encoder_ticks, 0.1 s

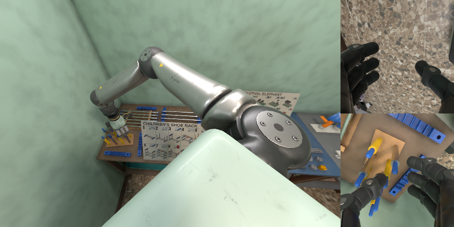R joints 95 7 -127 73 -56 15 -16, 587 -64 968, -1 1 -100, -100 10 1, 27, tips 0 -24 145, 23 22 146, 0 22 146, -23 22 146. L joints -7 12 -124 27 -12 -22 -107, -193 316 524, -32 25 -91, 50 -77 -39, 50, tips 0 34 145, 23 -33 147, 0 -33 147, -23 -33 147. Torso joints 894. Base. Head -41 52. Camera 110 -49 1615, 46 -41 -78, -66 -75 0
3126,2128,608,2878,1413,2220,1871,27,0,-24,145,23,22,146,0,22,146,-23,22,146,1968,2188,639,2352,1907,1801,831,50,0,34,145,23,-33,147,0,-33,147,-23,-33,147,894,0,0,2048,1577,2635

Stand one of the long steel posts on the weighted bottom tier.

3122,2125,606,2870,1415,2220,1868,28,0,-24,145,23,22,146,0,22,146,-23,22,146,1969,2189,639,2353,1907,1800,831,50,0,35,145,23,-33,147,0,-33,147,-23,-33,147,894,0,0,2048,1578,2635
